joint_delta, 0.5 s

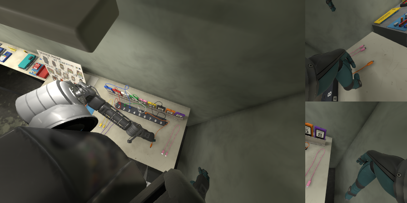R joints -54 12 4 142 5 -51 9, 251 -266 257, -1 0 -100, 100 0 -1, 96, tips 15 -12 123, 21 106 124, 4 106 125, -13 107 122. L joints -5 41 -71 102 -14 -26 31, 165 55 61, 2 -2 -100, -54 84 -3, 11, tips 17 -29 106, 17 -66 108, 7 -44 74, -10 -40 66. Torso joints 696. Base. Camera 191 42 971, 19 25 -95, 80 -59 0

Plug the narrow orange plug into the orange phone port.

R500501500500501500500500 L555420464382572552485501t500501500i500500500m500501499r500500500 B500500500
